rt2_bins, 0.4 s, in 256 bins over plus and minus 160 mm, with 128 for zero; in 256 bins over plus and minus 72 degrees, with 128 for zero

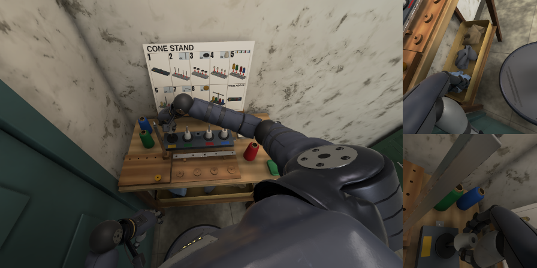R 588 -165 110, 7 -12 -99, 85 52 0, 23, tips 16 27 124, 24 65 125, 6 64 125, -10 43 56, -22 42 51. L 267 97 -22, -13 25 -96, -34 90 28, 96, tips 15 12 123, 21 -106 124, 4 -106 125, -13 -107 122, -28 -104 102. Base. Head -33 52. Camera 113 -40 661, 52 -33 -79, -54 -84 0

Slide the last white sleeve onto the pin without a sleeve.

0 128 128 92 128 128 128 233 128 128 128 128 128 128 128 128 128 128 128 128 128 128 128 128 128 128 128 128 128 0 128 128 128 128 128 128 128 128 128 128 128 128 128 128 128 128 128 128 128 128
